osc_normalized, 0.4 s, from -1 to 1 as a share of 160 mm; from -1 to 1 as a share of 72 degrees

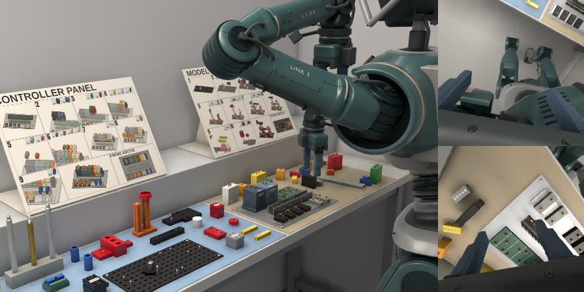R 361 -240 891, 0 0 -100, -74 68 0, 68. L 165 154 1195, 0 0 -100, 0 -100 0, 110. Base. Camera -240 1248 1416, 52 -81 -28, -84 -54 0

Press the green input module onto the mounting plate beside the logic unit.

[-0.350, -0.593, 0.002, 0.006, 0.002, -0.283, -0.24, 0.000, 0.000, 0.000, 0.000, 0.000, 0.000, -1.00, 0.000, 0.000, 0.000]
